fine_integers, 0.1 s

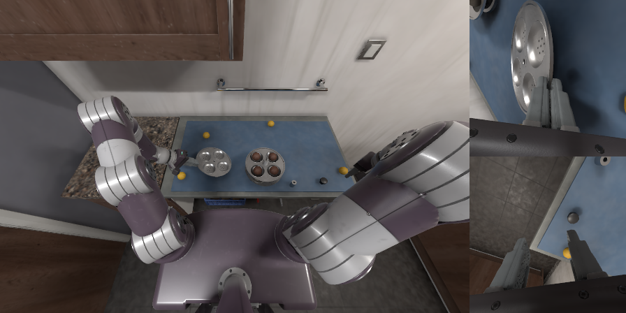R 242 -440 1133, 5 -7 -100, 81 59 0, 50. L 416 203 957, 23 -64 -74, -26 69 -68, 6. Base. Head 0 57. Camera 11 1 1653, 54 0 -84, 0 -100 0
24242,-43961,113310,13848,27312,-648,4980,41590,20346,95675,-5016,27775,-10862,585,0,0,0,19,10018

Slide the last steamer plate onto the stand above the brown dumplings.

24237,-43993,113299,13845,27306,-629,4979,41790,19955,99288,-4984,27772,-10948,0,-1,3,1,45,10020
